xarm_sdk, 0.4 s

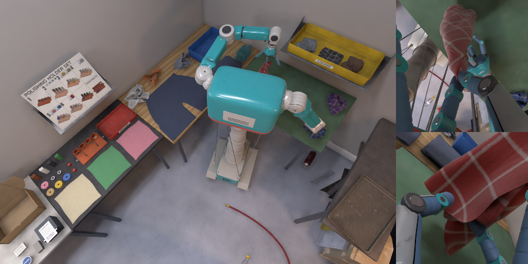R 366 -81 941, 40 91 -13, 91 -40 -1, 28, tips 0 -21 124, 93 0 111, 0 21 123, -94 0 111. L 392 -62 1195, 1 1 -100, 98 -18 1, 0, tips 0 3 124, 83 0 119, 0 -5 127, -83 0 119. Base. Camera -792 -85 2350, 40 22 -89, 35 -93 -8
right.set_servo_cartesian([366.2, -81.1, 940.8, -177.3, -82.4, 63.5])
right.set_gripper_position(187)
right.move_thumb(0.0, -20.6, 123.5)
right.move_index(93.2, 0.0, 111.2)
right.move_middle(0.0, 20.5, 123.1)
right.move_ring(-93.7, 0.0, 110.8)
left.set_servo_cartesian([391.7, -62.0, 1195.5, 179.7, -0.7, 79.9])
left.set_gripper_position(0)
left.move_thumb(0.0, 3.0, 124.1)
left.move_index(83.2, 0.0, 118.7)
left.move_middle(0.0, -4.7, 127.3)
left.move_ring(-82.7, 0.0, 119.0)
base.move(0.0, 0.0, 0.0)

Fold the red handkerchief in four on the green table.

right.set_servo_cartesian([369.2, -77.3, 940.1, -181.4, -82.0, 67.6])
right.set_gripper_position(172)
right.move_thumb(0.0, -18.2, 123.5)
right.move_index(96.5, 0.0, 108.0)
right.move_middle(0.0, 18.6, 123.1)
right.move_ring(-96.6, 0.0, 107.9)
left.set_servo_cartesian([391.6, -62.1, 1195.6, 179.7, -0.7, 79.9])
left.move_thumb(0.0, -10.7, 115.3)
left.move_index(84.9, 0.0, 117.3)
left.move_middle(0.0, 19.5, 113.6)
left.move_ring(-84.2, 0.0, 117.3)
